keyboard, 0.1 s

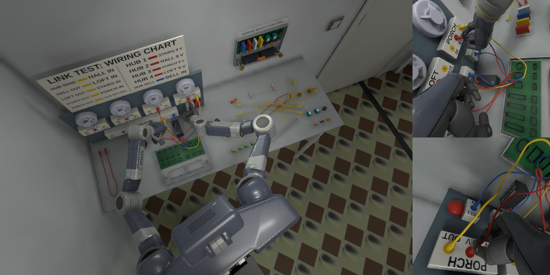R -124 1262 674, -26 5 96, -25 96 -12, 0, tips 15 42 124, 16 58 127, 7 44 64, -10 43 57, -22 41 52. L -276 1255 479, -8 98 -15, -47 -17 -86, 13, tips 17 -27 107, 17 -67 108, 6 -43 74, -10 -40 66, -22 -39 60. Base. Camera 1474, -3 93 36, 100 3 0

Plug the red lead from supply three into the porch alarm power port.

R> d2 r1 s2
